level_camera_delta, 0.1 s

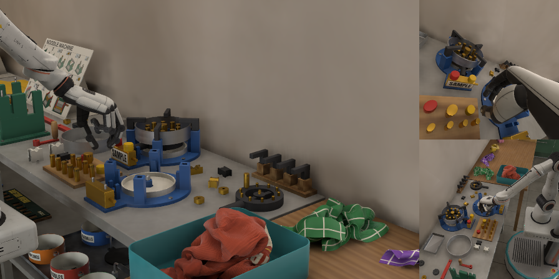R -328 598 1806, 8 100 2, 98 -9 18, 24, tips 21 44 177, 34 89 178, 9 89 178, -14 57 94, -30 55 85. Base. Camera 1513, 0 31 95, 100 1 0

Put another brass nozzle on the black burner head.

R450505519499498503501t500500500i500500500m500500500r500499500l500500500
